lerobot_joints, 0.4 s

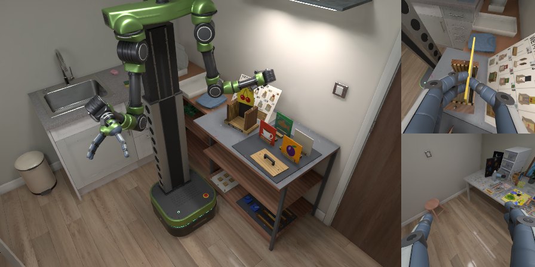R joints 56 10 132 57 -94 77, 472 -557 560, 71 -50 -50, -57 -82 0, 126, tips 0 -75 146, 12 74 147, -12 74 147. L joints 52 3 106 -56 -104 -164, 155 551 324, -67 -22 -71, -24 97 -8, 0, tips 0 8 144, 12 -7 146, -12 -6 145. Torso joints 842. Base. Camera 1389 -717 1331, -65 43 -63, 58 81 -4
{"right_j1.pos": 56.1, "right_j2.pos": 10.5, "right_j3.pos": 132.4, "right_j4.pos": 57.2, "right_j5.pos": -94.2, "right_j6.pos": 77.2, "right_grip.pos": 100, "right_thumb_x.pos": 0.0, "right_thumb_y.pos": -74.9, "right_thumb_z.pos": 145.6, "right_index_x.pos": 11.5, "right_index_y.pos": 73.7, "right_index_z.pos": 146.7, "right_middle_x.pos": -11.5, "right_middle_y.pos": 73.6, "right_middle_z.pos": 146.7, "left_j1.pos": 52.4, "left_j2.pos": 2.9, "left_j3.pos": 106.3, "left_j4.pos": -55.8, "left_j5.pos": -103.9, "left_j6.pos": -164.2, "left_grip.pos": 0, "left_thumb_x.pos": 0.0, "left_thumb_y.pos": 7.6, "left_thumb_z.pos": 144.3, "left_index_x.pos": 11.5, "left_index_y.pos": -6.8, "left_index_z.pos": 145.6, "left_middle_x.pos": -11.5, "left_middle_y.pos": -6.5, "left_middle_z.pos": 145.3, "t1.pos": 842.0, "forward.pos": 0.0, "left.pos": 0.0, "turn_left.pos": 0.0}

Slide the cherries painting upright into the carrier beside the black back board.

{"right_j1.pos": 55.8, "right_j2.pos": 10.5, "right_j3.pos": 132.5, "right_j4.pos": 57.0, "right_j5.pos": -94.1, "right_j6.pos": 77.3, "right_grip.pos": 100, "right_thumb_x.pos": 0.0, "right_thumb_y.pos": -74.8, "right_thumb_z.pos": 145.6, "right_index_x.pos": 11.5, "right_index_y.pos": 73.6, "right_index_z.pos": 146.7, "right_middle_x.pos": -11.5, "right_middle_y.pos": 73.6, "right_middle_z.pos": 146.7, "left_j1.pos": 52.4, "left_j2.pos": 2.8, "left_j3.pos": 104.7, "left_j4.pos": -55.4, "left_j5.pos": -103.0, "left_j6.pos": -162.8, "left_grip.pos": 0, "left_thumb_x.pos": 0.0, "left_thumb_y.pos": -17.6, "left_thumb_z.pos": 129.3, "left_index_x.pos": 11.5, "left_index_y.pos": 17.6, "left_index_z.pos": 131.2, "left_middle_x.pos": -11.5, "left_middle_y.pos": 20.1, "left_middle_z.pos": 127.8, "t1.pos": 841.9, "forward.pos": 0.1, "left.pos": -0.1, "turn_left.pos": 0.0}
